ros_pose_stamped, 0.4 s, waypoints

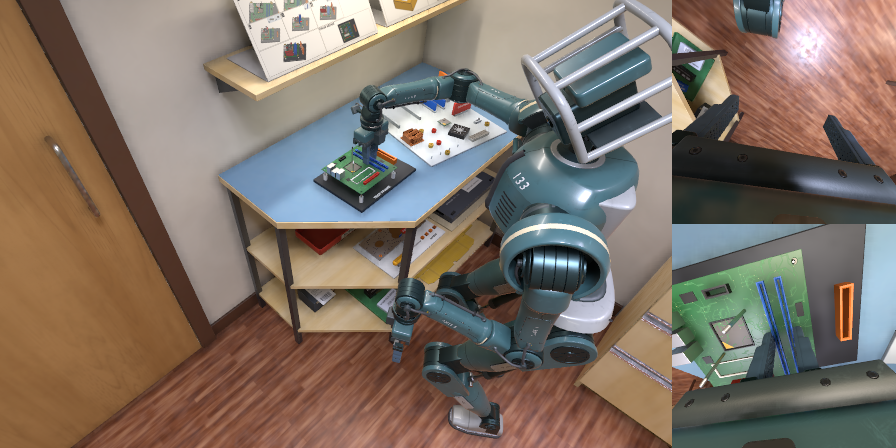R 512 -246 868, 0 0 -100, -44 -90 0, 25. L 290 229 669, 0 0 -100, 0 100 0, 110. Base. Camera 274 792 1697, 22 -65 -73, -95 -31 -2
right_pose: {position: {x: 0.5116, y: -0.2463, z: 0.8681}, orientation: {x: 0.974, y: -0.227, z: 0.002, w: 0.002}}
right_gripper: {position: 0.0245}
left_pose: {position: {x: 0.2902, y: 0.2292, z: 0.6695}, orientation: {x: 0.000, y: -1.000, z: 0.000, w: 0.000}}
left_gripper: {position: 0.1100}
base: {forward: 0.0000, left: 0.0000, turn_left: 0.000}

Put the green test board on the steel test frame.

right_pose: {position: {x: 0.5116, y: -0.2467, z: 0.8653}, orientation: {x: 0.974, y: -0.227, z: 0.004, w: -0.001}}
right_gripper: {position: 0.0096}
left_pose: {position: {x: 0.2903, y: 0.2291, z: 0.6700}, orientation: {x: 0.000, y: -1.000, z: 0.000, w: 0.000}}
base: {forward: -0.0002, left: 0.0002, turn_left: 0.001}
